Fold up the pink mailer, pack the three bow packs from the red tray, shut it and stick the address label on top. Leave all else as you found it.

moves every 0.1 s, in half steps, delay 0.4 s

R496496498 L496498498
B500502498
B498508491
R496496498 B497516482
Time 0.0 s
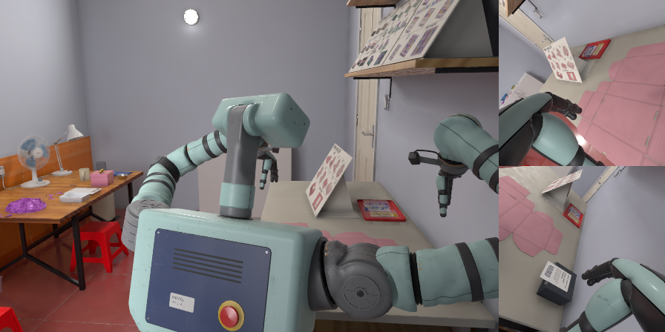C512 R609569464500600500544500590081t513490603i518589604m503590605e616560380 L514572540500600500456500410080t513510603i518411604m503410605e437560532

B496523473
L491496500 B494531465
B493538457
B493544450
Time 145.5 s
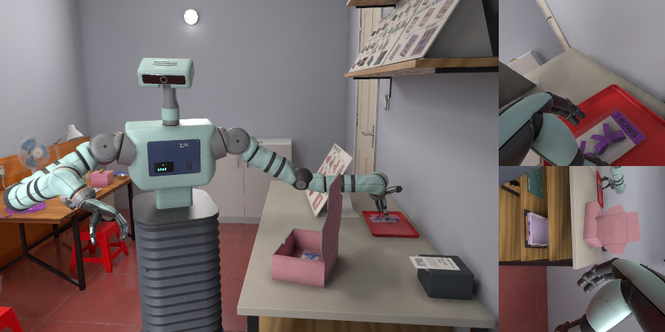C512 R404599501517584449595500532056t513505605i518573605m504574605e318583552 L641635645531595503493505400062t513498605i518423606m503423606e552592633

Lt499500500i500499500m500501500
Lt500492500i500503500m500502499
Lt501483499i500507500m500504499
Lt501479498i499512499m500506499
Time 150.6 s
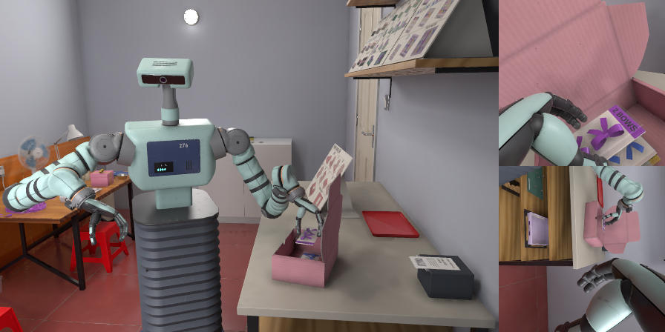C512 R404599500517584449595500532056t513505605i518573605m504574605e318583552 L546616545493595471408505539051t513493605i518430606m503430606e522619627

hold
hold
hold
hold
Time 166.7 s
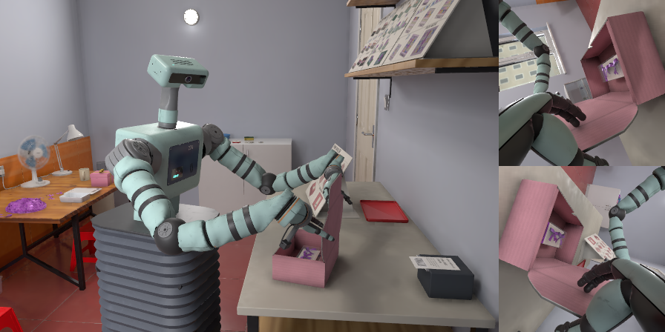C512 R550598501581557514483500599056t513505605i518573605m504574605e451590481 L577598567547557433581500558056t512495605i518427605m503426605e519598642

R509494509500502500500 L502496490502498501500
R500496509500508500500i500495500m500495500 L495496496502492501500t500496500i500505500m500505500
R488496508500514500500t500498500i500495500m500501500 L487496505500486500500t500502500i500505500m500499500
R481494507500520500500i500495500m500501500 L483494508498482499500i500505500
R481494507501522498500i500495500 L483494508498478499500i500505500
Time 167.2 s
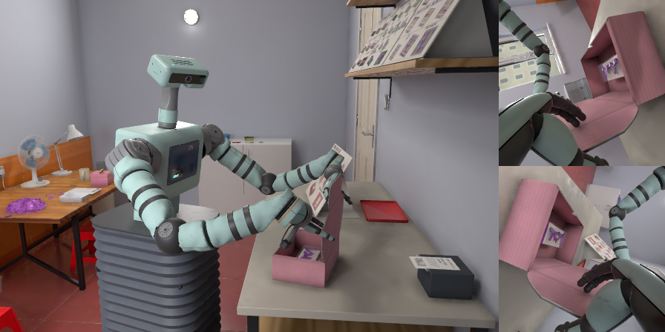C512 R551598502581557514483500599054t513506605i518572605m504573605e452589481 L577598566547557433581500558054t513495605i518428605m503427605e519598641

R483494508501522498500i500495500 L483496508500476500500i500505500e475526502
R485496509500524500500i500495500 L482496505500476500500i500505500e476526500
R485498509500524500500i500495500 L483496503500476500500i500505500e478524501
R484496510500524500500t500500499i500495500 L483496503500476500500i500505500
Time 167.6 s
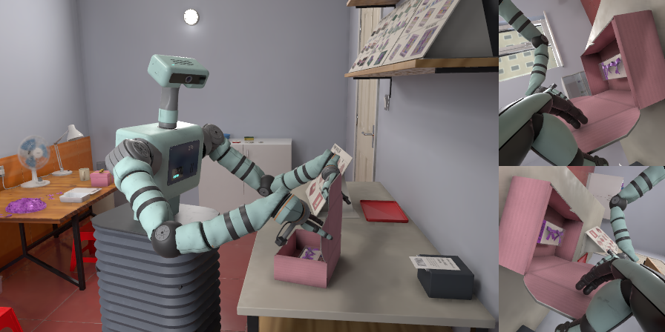C512 R549598503582558503496500600050t513505605i518564605m504571605e446593480 L576598567555557439574500567051t512495605i518435605m503429605e515603644

R485494513500522500500i500495500 L481494502500478500500i500505500
R487494514500520500500i500495500 L480496500500482500500i500505500
R488496517500516500500t500501501i500495500 L482496496500484500500t500499500i500505500
R490498517500512500500i500495500 L481496493500486500500t500499500i500505500
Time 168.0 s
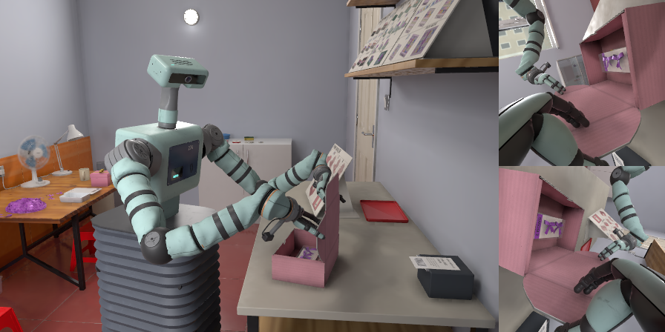C512 R546598504581557489514500599049t512504605i518558605m503571605e441596479 L573598568565558451560500580049t512497605i518441605m503428605e510608644

R493496519500512500500i500494500 L480496491500488500500t501499500i500505500
R494496522500512500500t501503501i500494500 L480498491500490500500i500506500
R496496522500510500500t500503500i500494499 L481498489500490500500i500506500
R496496522500508500500t500503500i500494499 L482496487500490500500i500506500
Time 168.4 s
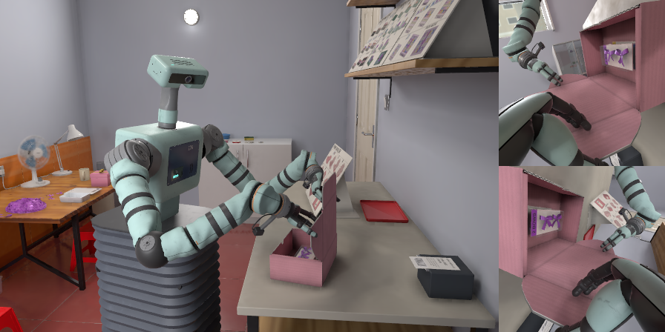C512 R544597506579557478526500596048t512502604i518553605m504570605e439598480 L570597568571558459550500587048t512498604i518447605m504429605e507611644

R498498523500512500500t500509501i499496498m500498500 L485496484501488498500t500492501i500505499m500502500
R501498522500518500500t500521501i499491496m500494499 L488498483501484498500t500480500i499509495m500506499
R503498521500524500500t501532498i498486492m500490498e519524540 L488498483500476500500t501469497i499515491m500510498
R506498520500528500500t502531496i499486492m500491498 L489498482500472500500t501469495i499514492m500509498e486508467
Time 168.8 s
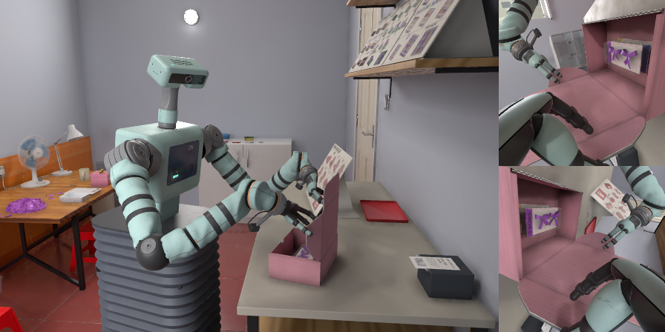C512 R542597510577557471536500593048t513497604i518545605m503570605e439601482 L566597566574558466541500591046t513500604i518454606m503428605e503613642

R506498520498530499500t502529492i498487494m500488498 L489498482500472500500t502473492i499510495m500512498e495502478
R505500522497528501500t502523492i497485493m500488498 L488498483500472500500t502478492i498513494m500512498e500498487
R498502523499524502500t501517494i498485492m500489498 L483502485500474500500t502479492i498514493m500510499e500498491
R491506524500522500500t502518493m500492499 L476506489500480500500t502478492m500507499e498500499
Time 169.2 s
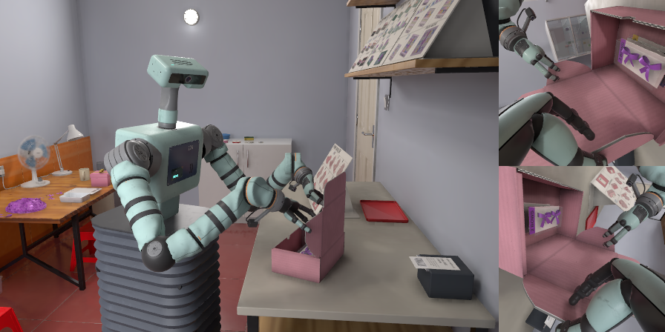C512 R543597514573557462547499588028t513511605i518538602m503565604e442604487 L564597564578557476529500596024t513486605i517464601m503434604e500615637

R478516525498514499500t503521493m500494500 L466516498500488500500t503475490i498514491m500506499e493506515
R465526524498506499500t503523492m500495500 L457526507502494501500t504473489m500506499e478514523
R460534519 L457536513503500499500t504472489e468522527
R462540516497498501500t503524491i498486491m500497499 L460540515501504498500e464522534
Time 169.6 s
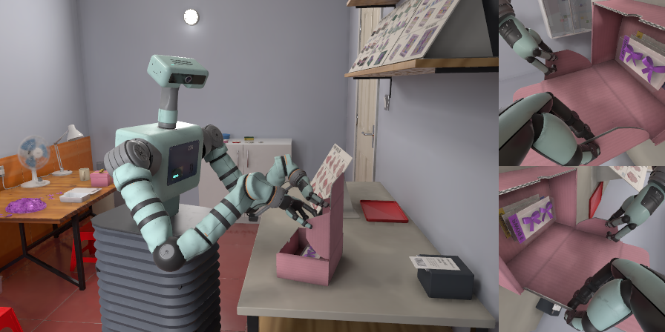C512 R543598518563558448564499577006t512523603i517532601m503551602e446609497 L561598561581558493508500600007t513477604i517468601m503448602e499616634

R466546511495494497500 L467546514500506496500e467518544
R470546508494490495500 L474548514500510491500t504474489i497515489
R473544501495482496500i497484489m501498500 L481544518502520492500
R477536494496472498500 L488538521503528495500
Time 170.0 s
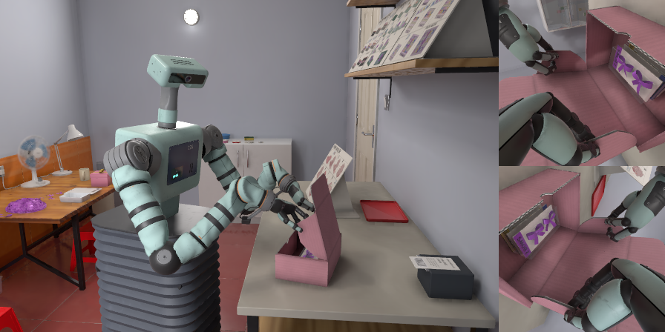C512 R537603522560557443569499572002t512524603i517533602m503544601e440615502 L553603562582557498502500600003t512477604i517468602m503455601e495619639

R480526486498462499500 L497528525501538498500
R482516476500458500500 L503516528500544500500
R489506482500472500500 L504504520500528500500t504476491i497517488
R496502489499490502500 L505500509502510501500t504479492
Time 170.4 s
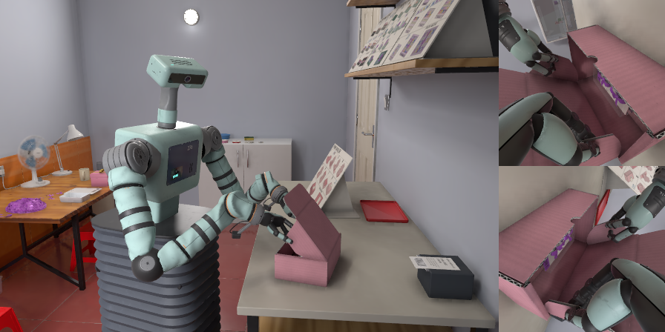C512 R530613524567552447563499578001t512525603i517534602m504542601e429617499 L548613565585552491511500599002t513476604i517467602m503456601e489621651

Ri496479486m500498499 L503502503502502501500t504482493i496521486
R499504493 L503502503i496523485
Rt503519493i496477486 Lt503487496i497518489
L502500505t501495499i499506497
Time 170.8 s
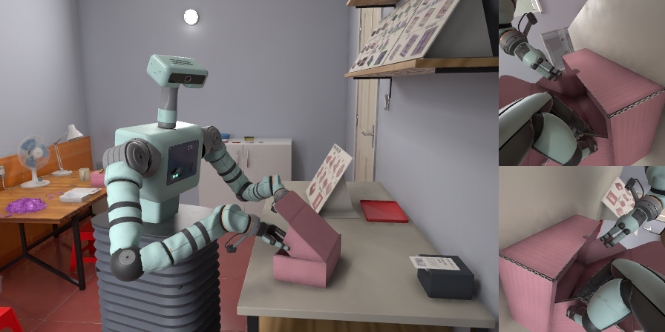C512 R527616522579551465541499591000t512528602i518537604m504541601e422608483 L547616569580551469536500593000t513472602i518463604m503456601e496613668

Rt503518493i496477485m500499500 Lt500500499i500499500
Ri496479487 Lt500501500i500499500m500498500
L497496505t500503500i500499499m500497500
Ri496478485 L478484510t500503500i500499499m500497500
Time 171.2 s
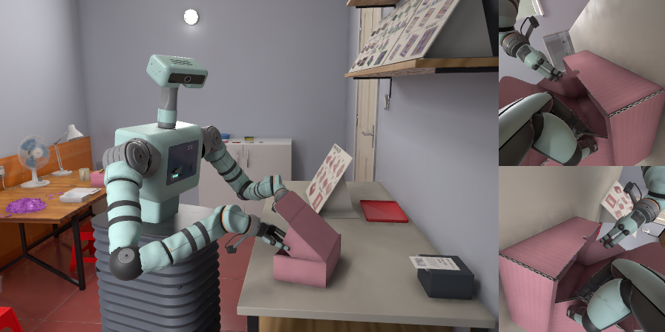C512 R527616522579551466540499592000t512529602i518538604m504541601e422607482 L547617569580551468537500593000t513472603i518463604m503456601e496612669

Ri496477484 L458470516t500506500i500493500m500493501
L451464521t500511501i500483500m500486503
L456466528t500513501i500480498m500484503
L482476544t500509501i499481498e487484542
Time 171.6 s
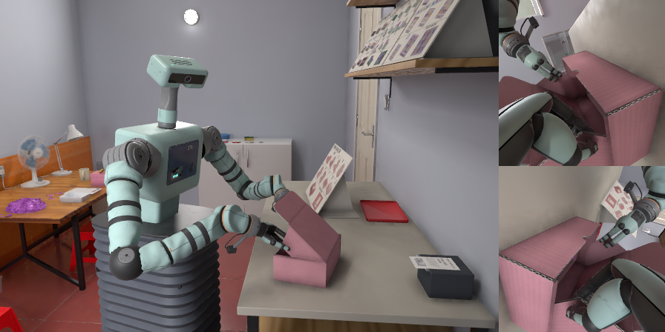C512 R527616522579551466540499592000t512528603i518537604m504540601e422607482 L547616570580552469537500593005t513473603i518457605m503454601e496612670

L511488562501500503500t500504501i499491500m500494502e493466563
L531492563507500514500i500498501m500497501e521444560
L540492551512500527500i500502501
L548486540514498537500
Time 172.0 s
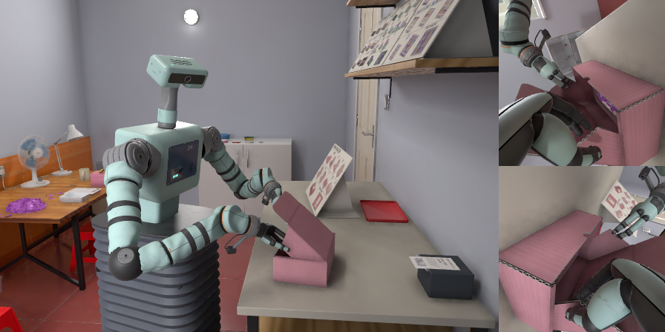C512 R527616521579551466540499592000t512526603i517535603m504540601e422607482 L537610575580552469536500593029t513483604i518442605m503441604e493612674

L551478528516498542500
L553458500518498543500
L551440475518500543500
L552432464517500545500
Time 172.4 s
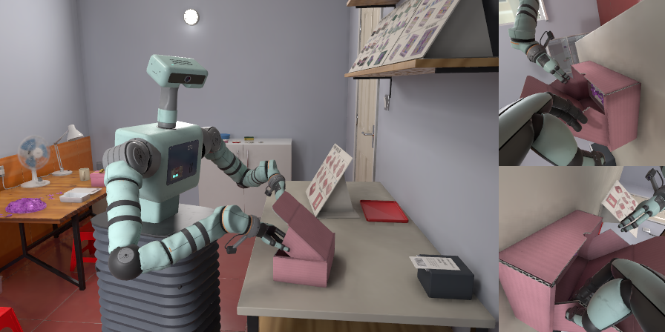C512 R527616521579551466540499592000t512526603i517535603m504540601e422607481 L542609588574561471537500593040t512487604i518434605m503435605e497600686

L546434466516500542500
L525456479509500524500
L506482492501500507500
hold
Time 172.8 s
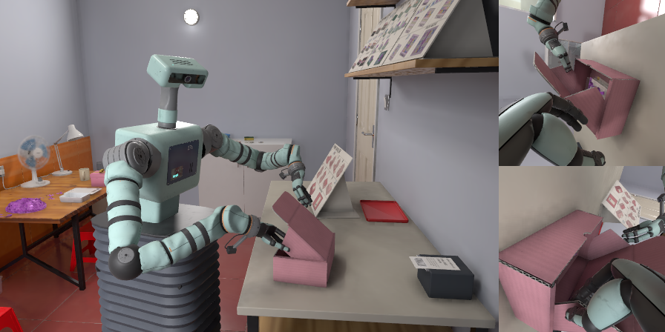C512 R527616521579551466540499591000t512526603i517535603m504540601e422607482 L554601589550585482536499593040t513487605i518435605m503435605e516581682

Ri496478484
hold
hold
hold
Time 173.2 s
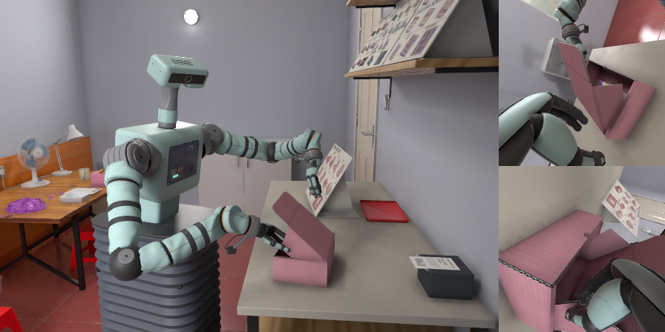C512 R527617521579551466540499592000t512526603i517535603m504540601e421607482 L560593584532594488536500593040t513487605i518435605m503435605e525571672

L496498498
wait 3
L479492473505496509500
L463486446507490519500
L458484434506488520500e525490441
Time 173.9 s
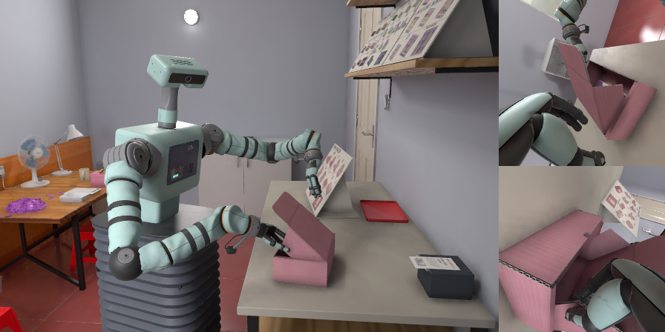C512 R527617521579551466540499592000t512526603i517534603m504540601e421607482 L560593584532594488536500593040t513487605i518435605m503435605e525572672

L458486434506490520500e522494438
Rt504520493i496478483 L465500433504494515500
L474514431502498510500
L477520430501500507500
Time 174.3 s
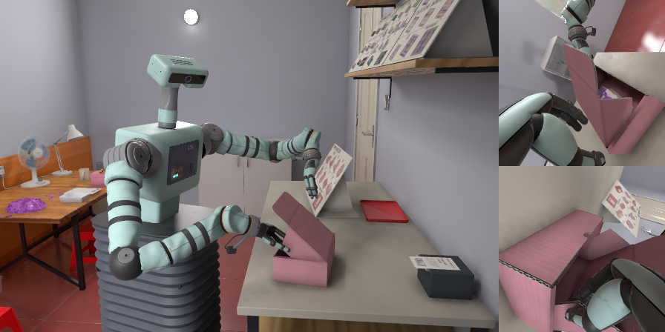C512 R527617521579551466540499591000t512526603i517534603m504540601e421607482 L555592577524597493531500595040t513487605i518435605m503435605e528570667

L476520436500500504500
L476522465
R498500499498500499500 L477522494
R497508501497500492500 L480520506
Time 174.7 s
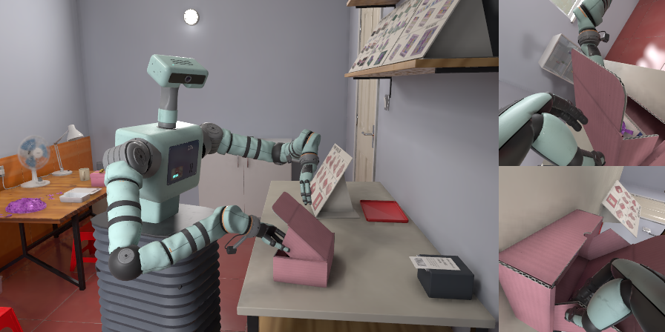C512 R527617521579551466540499591000t512525604i517534602m504540601e421607482 L548593562513599497527499596040t513487605i518435605m503435605e532570654

R497516501495500487500 L483518508
R496520500494500484500 L483518508
R496518500494500484500 L484516506
R497510501496500489500 L489510504
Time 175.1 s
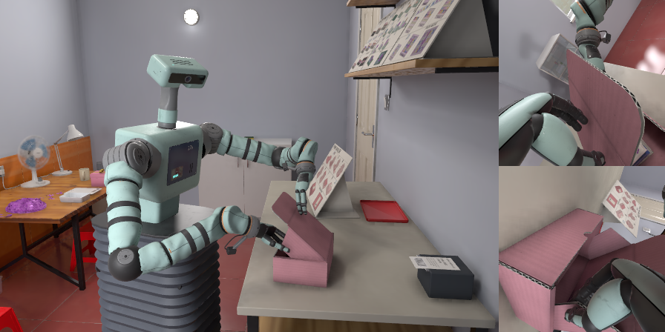C512 R527617521579550465540499591000t512525604i517533602m504540601e421607482 L543599555512599497527500596040t513487605i518435605m503435605e532573647

Li501501501
hold
hold
hold
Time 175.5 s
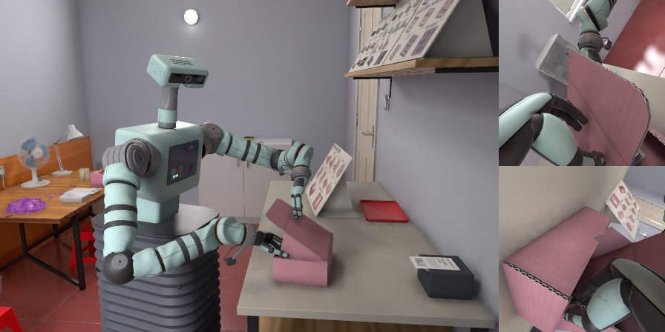C512 R527621521585539464540498591000t512525604i517533602m504540601e415612486 L539603556512599497527500596040t513487605i517434605m503435605e531576649

R500498500
hold
R501498498
hold
R500498500i496478483 Li501501499
hold
Rt502516496i497483488
Rt501506499i499494497
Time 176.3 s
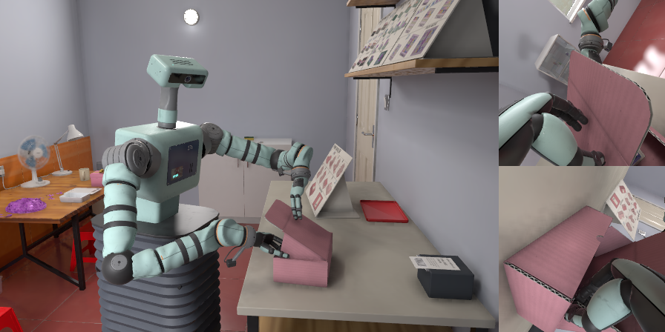C512 R527621521585539464540498591000t512525604i517533602m504540601e415612486 L539603556512599496527500596040t513487605i518434606m503435605e531576649

R499496502t500499500i500501500m500501500 L497498503
R499494502m500502500 L495498502500498500500
R497494501t500498499i500501500m500503500
R497494501t500498500i500503501m500503501
R492492503t500496500i501509501m500507502 L497498501i500501501
R473482512t501491500i501525501m500514503 L496498500500498500500
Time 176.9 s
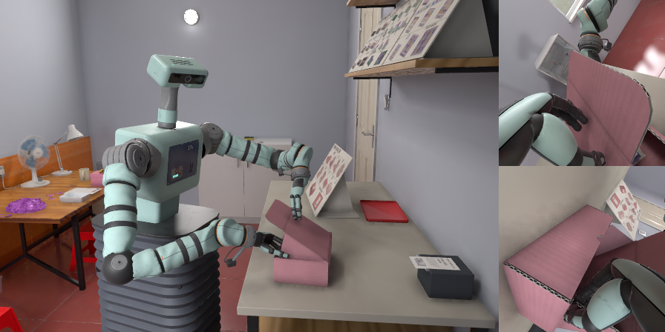C512 R527621521585539463540498591002t512523604i517534603m504540601e415612486 L539603556512599497527500596040t513487605i518434605m503435605e531576649

R451476520t501487500i501533501m500518503
R444472521t501485500i500527501m499520502 L495500502
R446474513t500484500i500522501m499520501 L495500502503498499500i500499500
R455482477t500486501i500516501m499519501 L497498501
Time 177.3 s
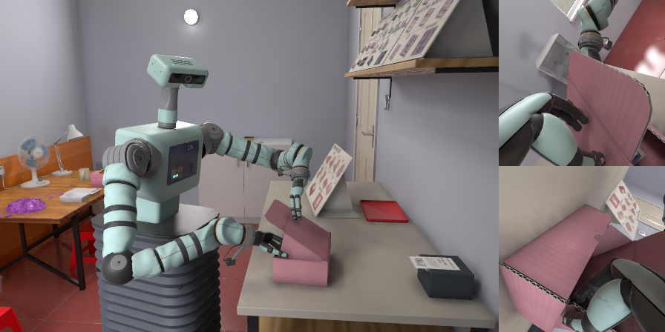C512 R525620522585539464540498592010t512519604i517538603m504546602e415612486 L539603556512599497526500597040t513487605i518435605m503435605e531576649

R469490444501498503500t500485499i500515501m500521500 L498498499500498500500
R486486434506494516500i500511500m500516500 L496498498
R500478438510492531500i500508499 L493502501i500499500
R507472442512490541500i500505499e543368410 L482530505
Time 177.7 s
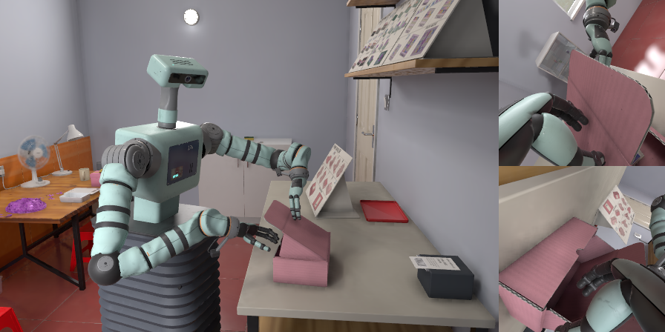C512 R514615524585539464540498592057t513501604i518573605m504570605e407612487 L538603556512599498525499597040t513487605i518435606m503435605e531576649

R510470445513490543500 L471560511
R512466455517498541500 L471570511i501498500
R514460469517508539500 L480560506
R512456488517520534500 L499500502
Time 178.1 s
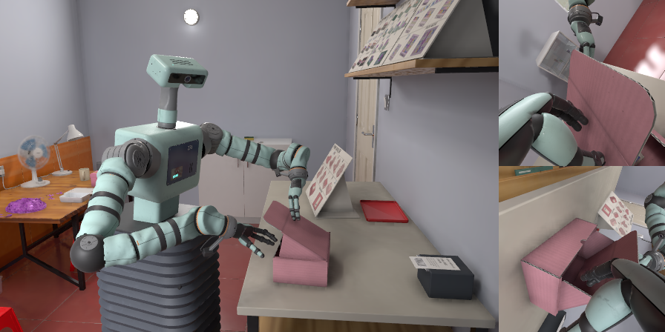C512 R511612510579554470536499593081t513490603i518587605m503589605e404595470 L537604556512599497524500597040t513487605i518435605m503435605e531576649

R512456503517530530500 L517436497
R513456510516536527500 L535410492e523450478
R513456510514536526500 L552412487i500501500
R512456512515536525500 L571434475500496500500i499501500
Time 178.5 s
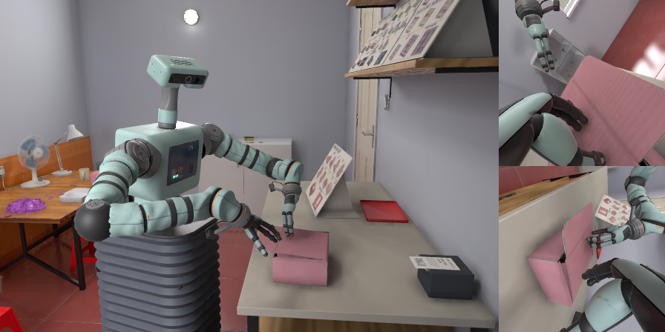C512 R513606502558578477538498592081t513489603i518589604m504589605e414571459 L533617558512599497524500597040t513487605i518434605m503435605e527585652

R512458517517538521500 L587462465500492500500
R511460520518542517500 L587502465500492500500
R509462524518544513500 L578538470499494497500
R507462528517544510500 L567564478
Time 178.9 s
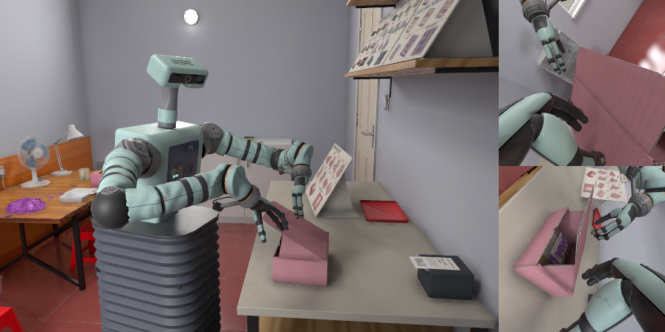C512 R516597503534591475562498579081t513489603i518589604m504589605e424564459 L542599555512599498524499597040t513487605i518434605m503435605e531575648

R508460530517544510500 L557578486499498497500
R509462528517544510500 L536576493
R508464526516540509500 L516568499
R501476516509524504500 L497556503
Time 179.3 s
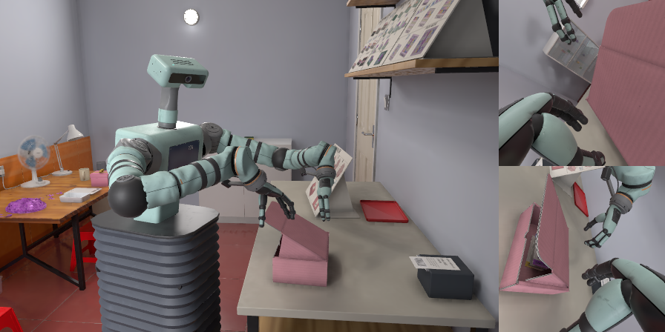C512 R518589508515597480584498554081t513489603i518589604m504589605e433558460 L561603547511599499519499598040t513487605i517434605m503435605e532572636

L484546506
L487526505
R499498502500500500500
L497498501
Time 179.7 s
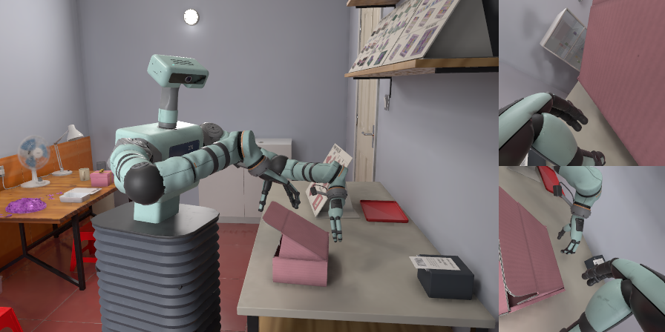C512 R519582513503599489596500526081t513489603i518589604m504589605e441551462 L568619545511599498519500598040t513487605i517434605m503435605e529578629

hold
hold
hold
R497496503 L498496504
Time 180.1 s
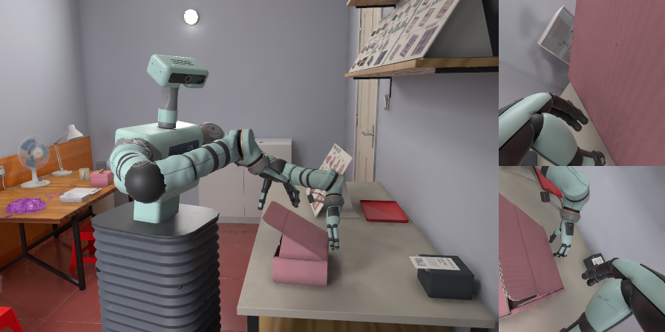C512 R519582513503599490597500525081t513489603i518589604m504589605e442550463 L566624546512599498518500598040t513487605i517434605m503435605e528582630

hold
L498496504
hold
hold
R500504544503516503500 L491496509500496500500
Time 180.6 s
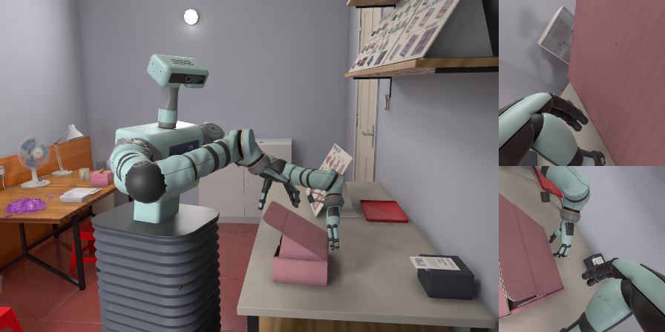C512 R519582514503599490597500525081t513489603i518589604m504589605e442550463 L566624546512599498518499598040t513487605i517434605m503435605e528582630

R501512584506530505500 L484496515500492500500
R502514600508534506500 L490498513
R504514601507536508500
R503516598507536508500 L497496501500498500500
R502518591508534506500
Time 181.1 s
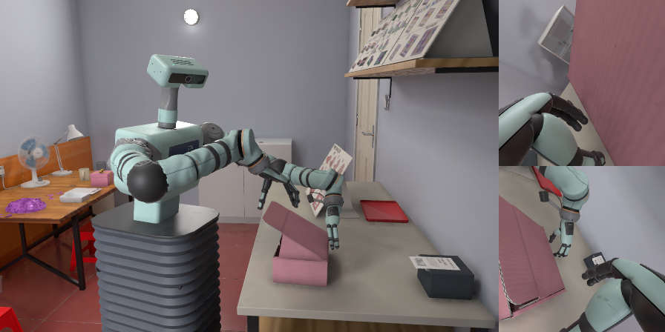C512 R519582517501600491598501520081t513489603i518589604m504589605e445550464 L566624546512599499517499599040t513487605i517434605m503435605e528582632

R503524574507528503500 L497496501
R504534553505520503500
R510540527502510501500e523534526
R514544504
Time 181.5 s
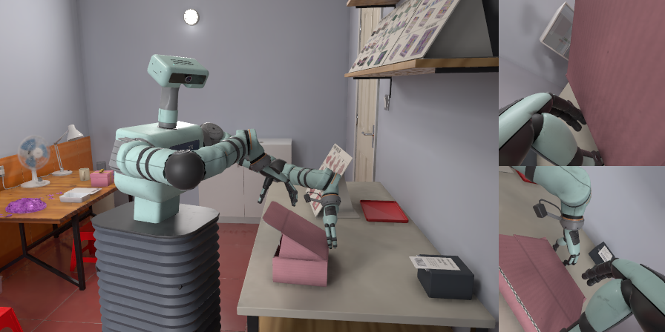C512 R520587542493600498599507490081t513489603i518589604m504589605e467545480 L565624548512599499514499599040t513487605i517434605m503435605e528583634

R515534496501500498500
R513522495501500494500
R508518497497500483500
R503518499495500473500t500503501
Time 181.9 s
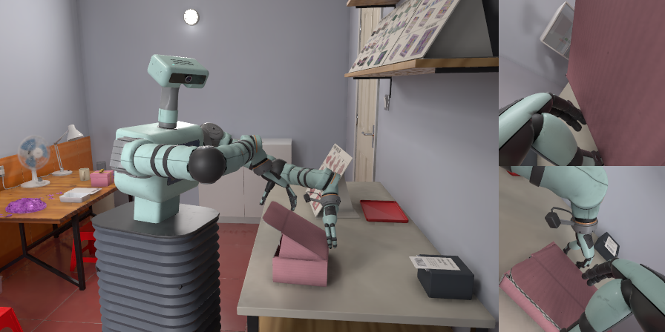C512 R522594551491600501597509478081t513489603i518589604m504589605e473547487 L565624548512599499514499599040t513487605i517434605m503435605e528583634

R505518498491500463500t501507503 Li501500500
R513518495489502453500t501511504 Lt502500500
R523520493488502448500t501515506
R533526491488500448500t501521509 Lt505500500i503501500
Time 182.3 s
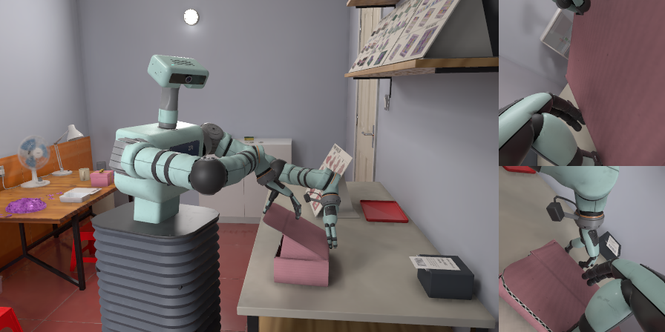C512 R525601551497600501597503478081t512484601i518589604m504589605e473554487 L565624548512599499514499599040t512487604i517434605m503435605e528583634

R545528488491500458500t501526510 Lt507501500i505502500
R542520491494500471500t501524508 Lt507501500i504501500
R496488500498500481500t501517504e496510500 Li503501500
R446456513e493504492
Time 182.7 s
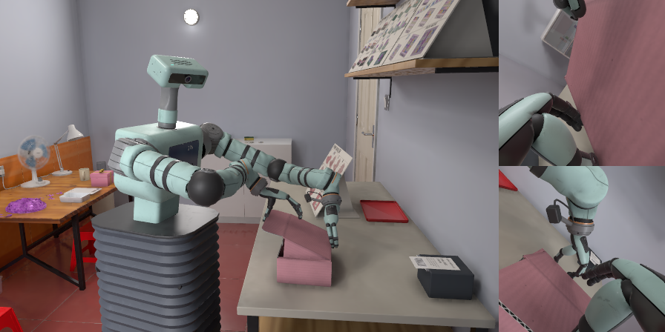C512 R528604550527596493594472479081t512474596i518589604m504589605e472562487 L566624548513599499513499599040t508486604i514433605m503434605e528583633

R433434516501500503500t501505501e496494494
R446426513502500514500t501500500e502480496 Lt501499501
R480424504504500526500t500494499e510454498
R510430498505500533500t500489498 Lt498499500i500499500
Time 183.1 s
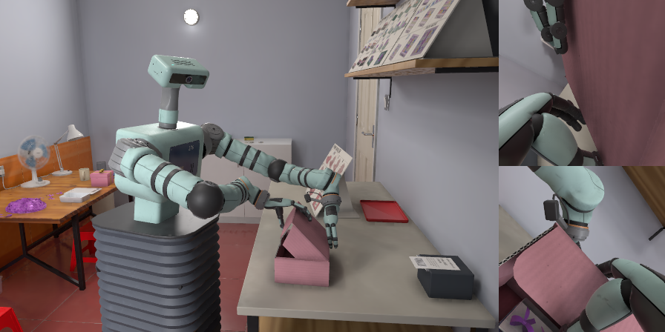C512 R534607548548587489585451480079t513497605i518589604m504589605e470568487 L565624548512599499514499599040t514488604i518435605m503434605e528583634

R510452498505500522500t499489497 Lt497500500i499499500
R500480500503500508500
Li498500500
Rt500499500 Li499500500
